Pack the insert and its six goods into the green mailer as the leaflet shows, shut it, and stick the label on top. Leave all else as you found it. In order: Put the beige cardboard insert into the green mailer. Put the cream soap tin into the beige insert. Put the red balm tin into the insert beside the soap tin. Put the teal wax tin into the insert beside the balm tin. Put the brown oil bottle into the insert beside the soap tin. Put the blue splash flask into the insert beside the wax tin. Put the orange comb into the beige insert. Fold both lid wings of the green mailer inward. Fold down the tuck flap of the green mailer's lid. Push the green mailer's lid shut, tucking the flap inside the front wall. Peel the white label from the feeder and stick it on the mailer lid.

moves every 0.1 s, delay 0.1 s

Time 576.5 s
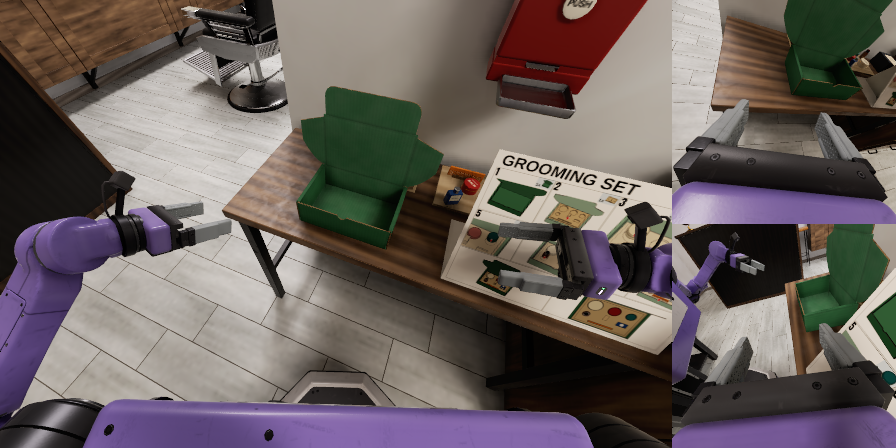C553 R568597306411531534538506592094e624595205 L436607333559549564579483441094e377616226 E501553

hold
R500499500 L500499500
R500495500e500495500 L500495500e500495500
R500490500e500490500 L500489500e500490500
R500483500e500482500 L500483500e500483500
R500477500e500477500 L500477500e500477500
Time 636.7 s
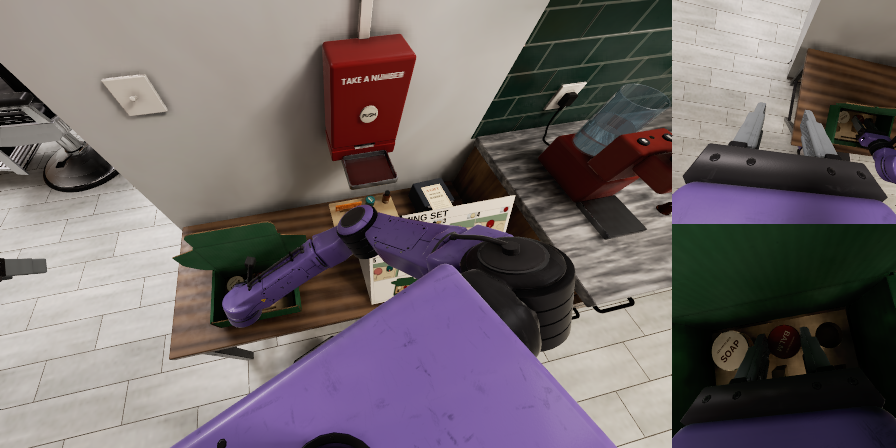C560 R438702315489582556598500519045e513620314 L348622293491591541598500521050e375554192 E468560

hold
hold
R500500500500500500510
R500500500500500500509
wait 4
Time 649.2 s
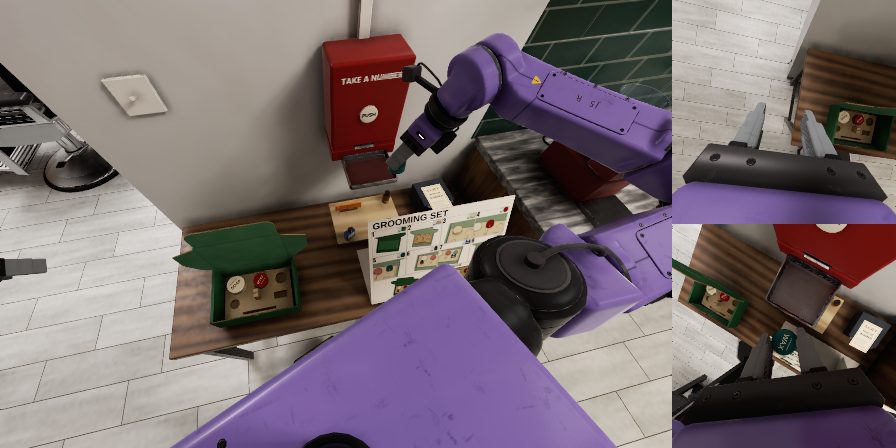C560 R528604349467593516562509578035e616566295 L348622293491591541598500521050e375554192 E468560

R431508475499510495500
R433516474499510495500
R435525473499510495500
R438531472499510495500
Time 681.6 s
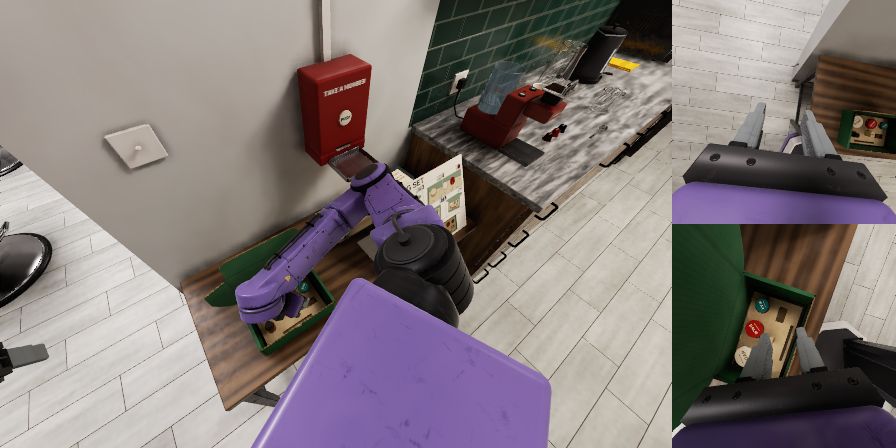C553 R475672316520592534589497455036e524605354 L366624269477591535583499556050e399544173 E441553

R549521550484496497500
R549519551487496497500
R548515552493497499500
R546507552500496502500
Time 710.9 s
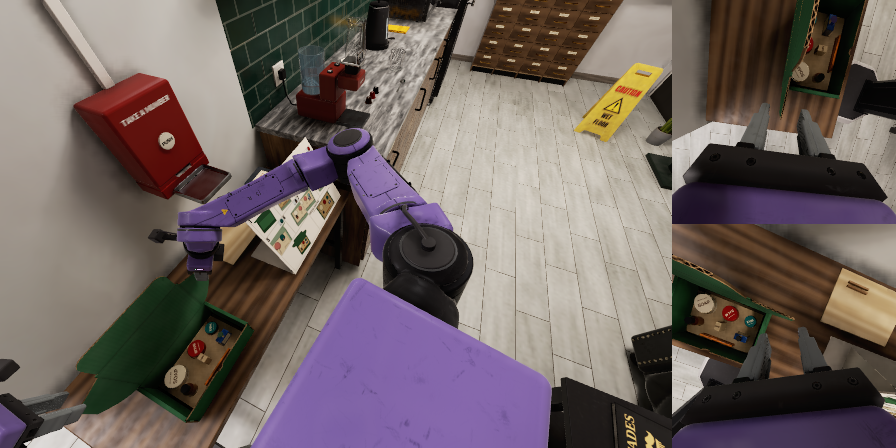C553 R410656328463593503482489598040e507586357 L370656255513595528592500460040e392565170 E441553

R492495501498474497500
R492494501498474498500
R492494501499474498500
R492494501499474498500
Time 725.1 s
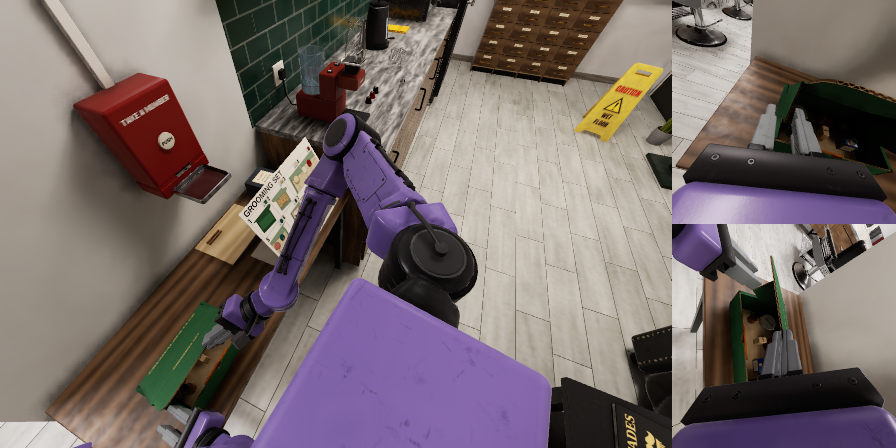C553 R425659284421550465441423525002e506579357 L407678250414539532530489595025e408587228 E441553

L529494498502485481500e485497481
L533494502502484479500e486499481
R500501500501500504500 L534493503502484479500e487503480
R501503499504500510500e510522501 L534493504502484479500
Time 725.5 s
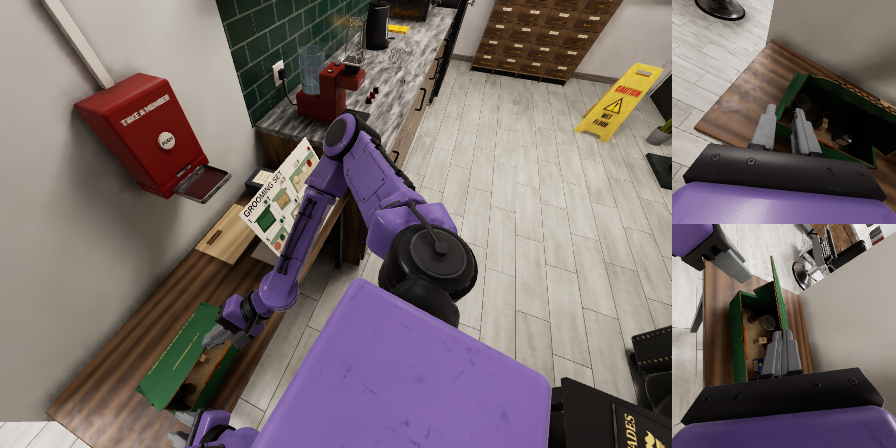C553 R425659285421550465441423525002e506579357 L414677248417552522515483597025e404586222 E441553

R502505499507500517500 L531491504502484479500
R503507499508500521500 L527490505502484479500
R502508499509500523500 L523488506502484479500
R502508499510500524500 L519485507502484479500
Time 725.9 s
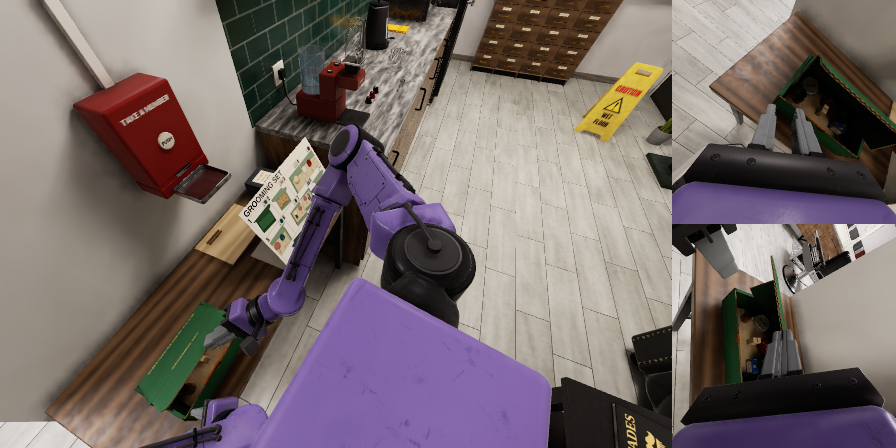C553 R426660284415540467452415520002e509586357 L425674249431571508491480598025e400588215 E441553

R501508500510501524500 L513481509503484479500
R500509500510501524500 L508476511506485479500
R499509500511501524500 L501471514508485480500
R499509500511500524500 L494467516510485481500
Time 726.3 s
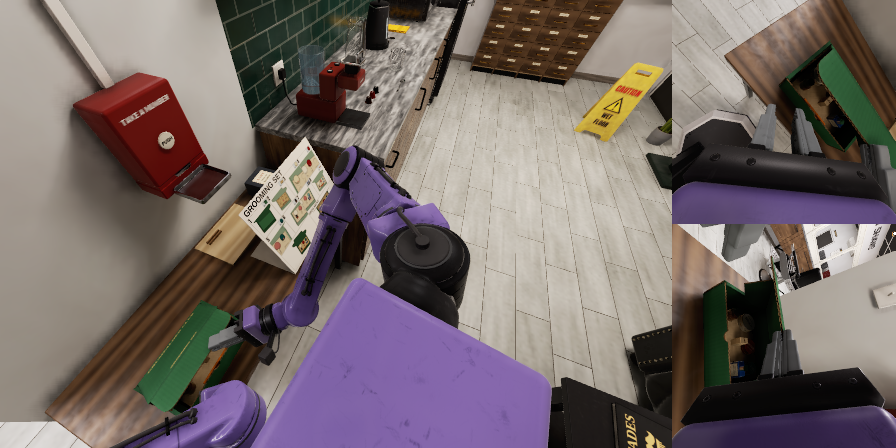C553 R426663284407521470475404511002e510597355 L431668251448585500470482594025e396591205 E441553

R498509500511500524500 L486464517510484481500
R497508501511500524500 L481463518510484481500
R496508501511500524500 L477464518510484481500
R496509501511500524500 L476468519510484481500
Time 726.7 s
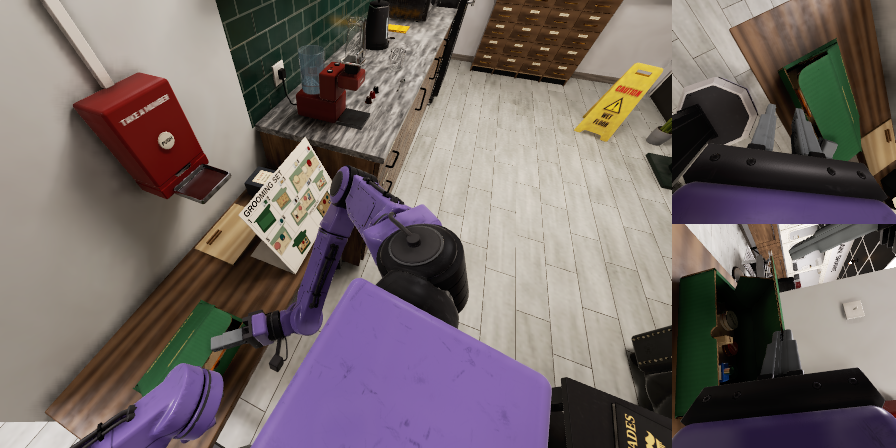C553 R426666284404500471500400500002e508606351 L428658257467594502451481585025e393592192 E441553

R495509501511500524500 L477475519512484482536
R495509502511500524500 L477481520513485483500
R494508502511500523500 L477488521515485484500
R493508503511500523500 L477495521516485485500
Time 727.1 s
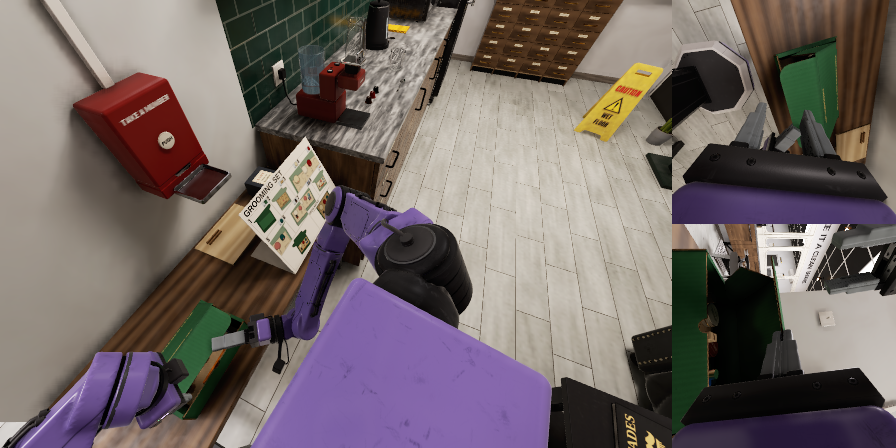C553 R425668285406481470523403491002e505615345 L422649262484598508435483574049e393594181 E441553

R492508503511501523500 L479502521517484486500
R491508503511501524500e490528468 L480509520517484487500
R492506503509501520500e492523472 L481513520517484487500
L483516520517484487500
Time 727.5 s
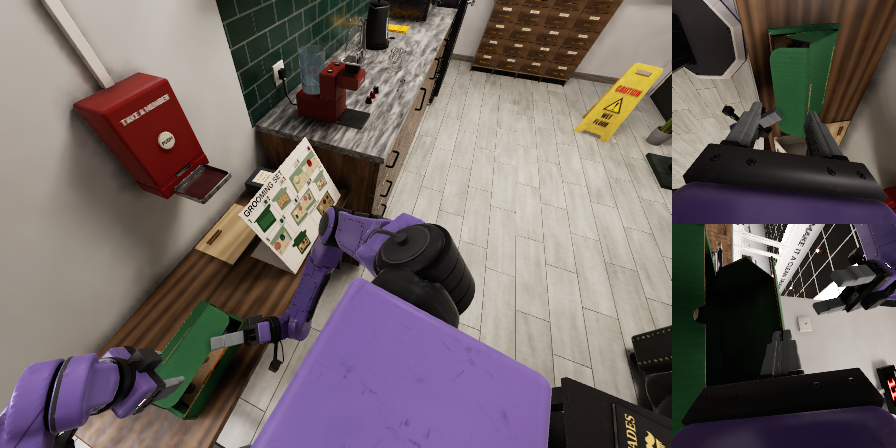C553 R422671286415459467549415479002e501623337 L414648269498597526419484557061e395601174 E441553

L486521521515486489500
L491529522511491492500
L496534521506495496500
R500500500501500501500 L499536520
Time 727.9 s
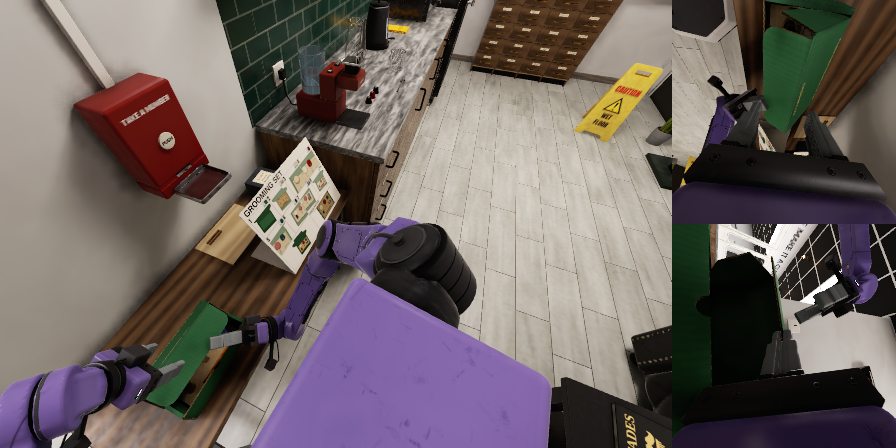C553 R421673287419452465557421476002e500627332 L409653275505592540410486542061e399609170 E441553

L501534517
L503530515
L503522511
L502513506
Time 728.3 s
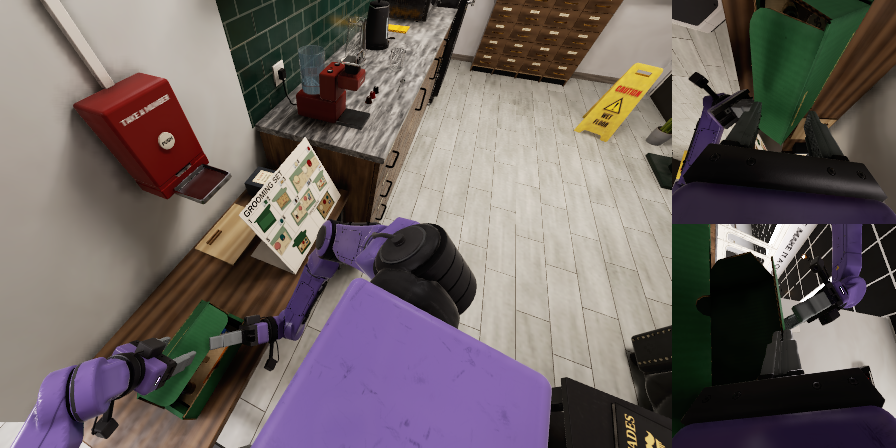C553 R421673287419452465557422476002e500627332 L409665282506590543409487539061e402615174 E441553

hold
hold
hold
hold
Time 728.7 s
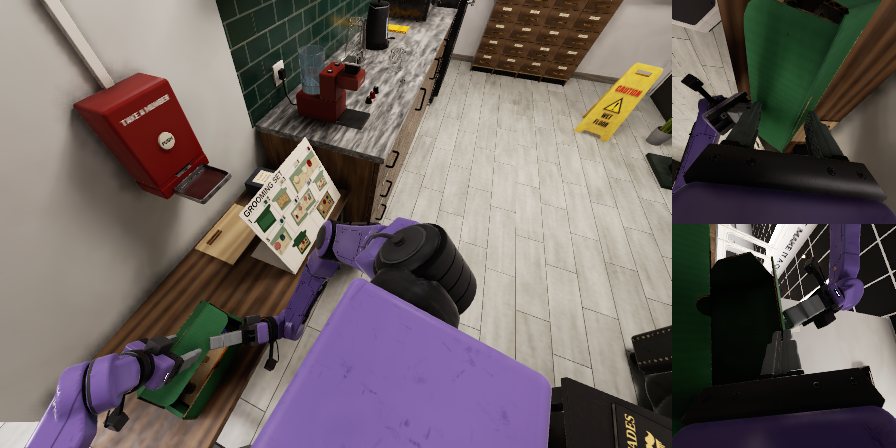C553 R420673287419452465557422476002e500627332 L409668283506590543409487539061e402616176 E441553

R500499499501500501518
hold
hold
hold
R505504503
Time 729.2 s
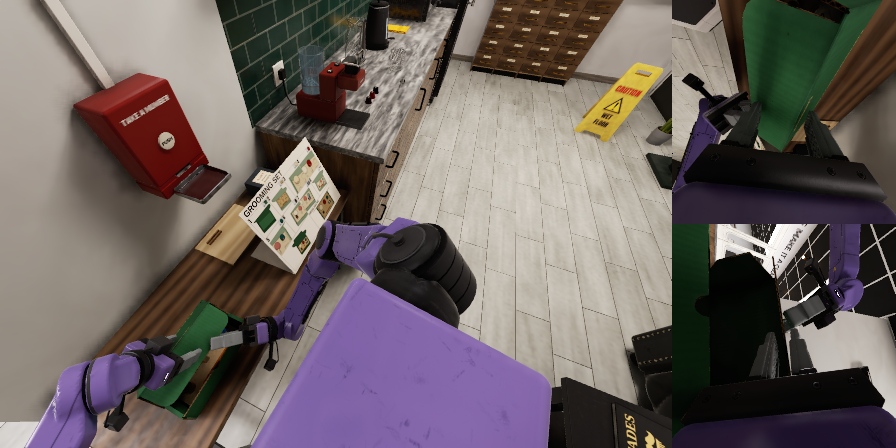C553 R420672287420452465558422475020e499627332 L409668284506590543409487539061e402616176 E441553

R515509507
R526514511503499499500
R534515512506497497500
R538513513511494494500
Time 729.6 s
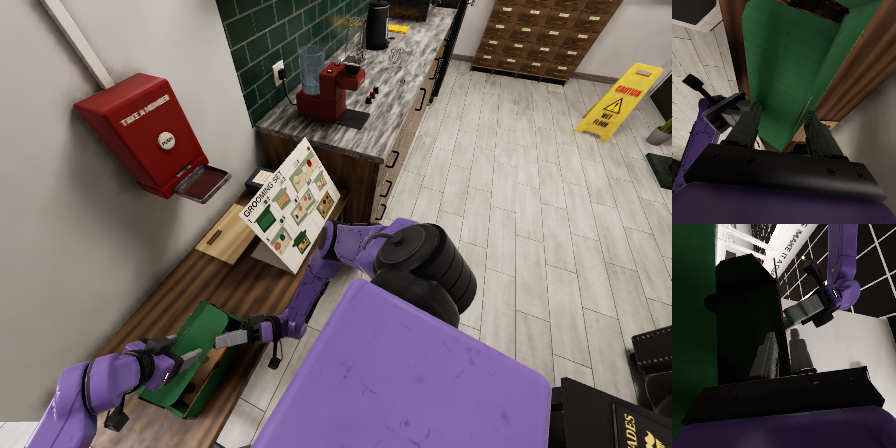C553 R424674288420452465558422475020e501628332 L409668283506590543409487539061e402616176 E441553

R541511512516492491500
R536505515519490490500
R527498519520490490500e520459538
R515492520520490491500e516456534
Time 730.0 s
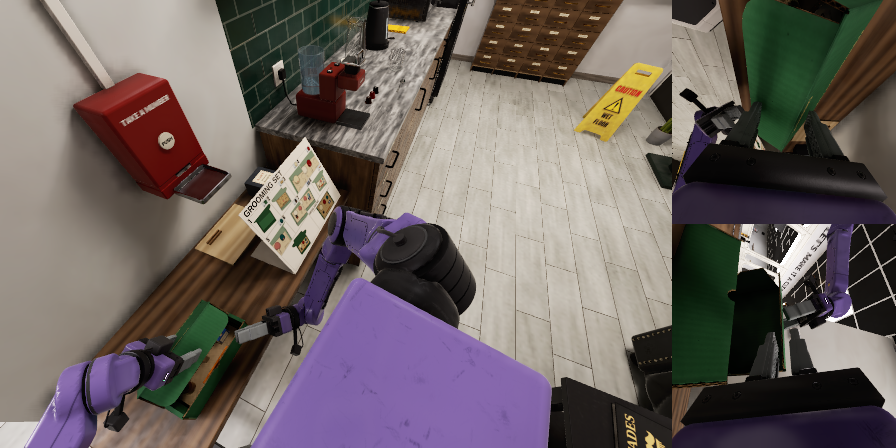C553 R436678292419464453553422467020e507622341 L409668283506590543409487539061e402616176 E441553

R505490519520491493500
R499490515521491495500
R495490513522491496500
R493490513523491497500
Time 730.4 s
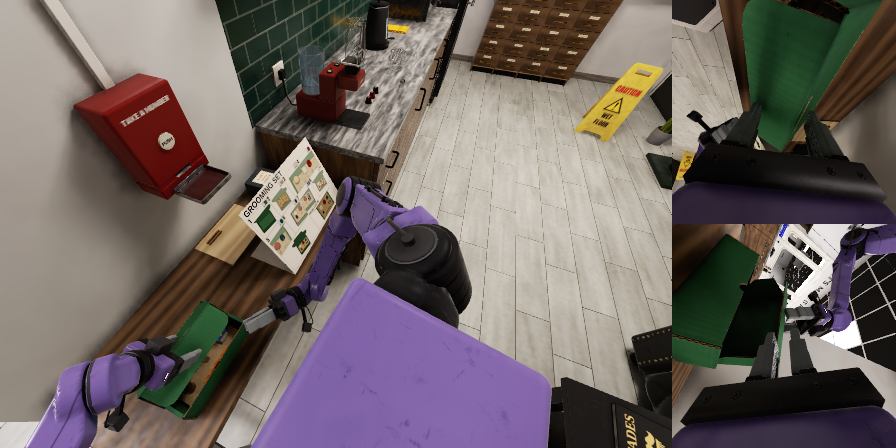C553 R440676298422483439551426456020e511609351 L409668283506590543409487539061e402616176 E441553

R491489514524490497500
R489488515524490497500e493458512
R488487516524490497500e486452509
R486486517524491497500e482450506
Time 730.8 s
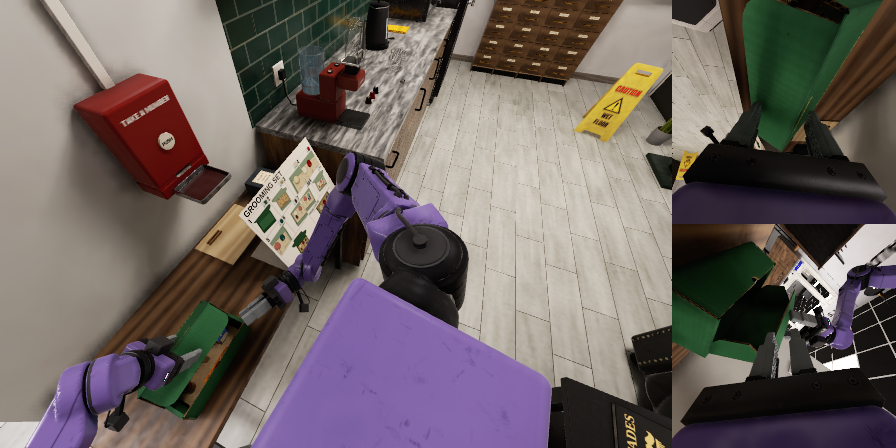C553 R437673302429502430554437443020e511596356 L409668283506590543409487539061e402616176 E441553

R484485518524491497500e482450503
R483484519524491497500e478449499
R482484519524491497500e479449495
R481484519524491497500e474449490
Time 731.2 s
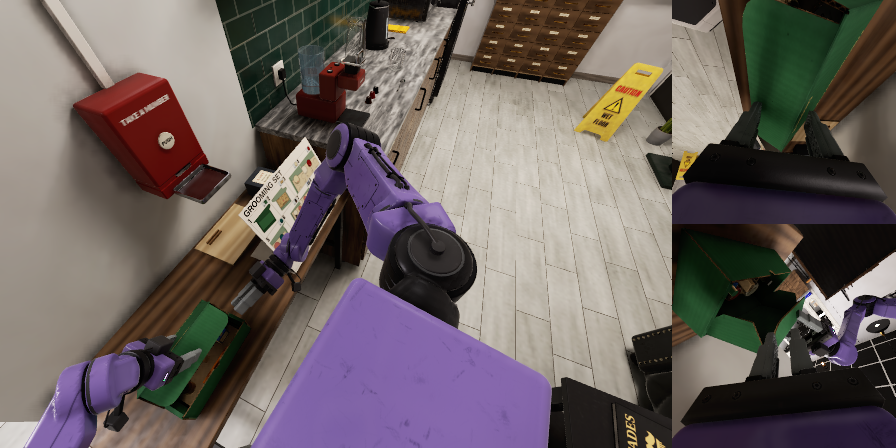C553 R433668307436523427558452434020e506581357 L409668283506590543409487539061e402616176 E441553

R480486517524491497500e471451485
R480488516524491497500e469454481
R480490515524491497500e472457479
R479492513524491497500e474463478
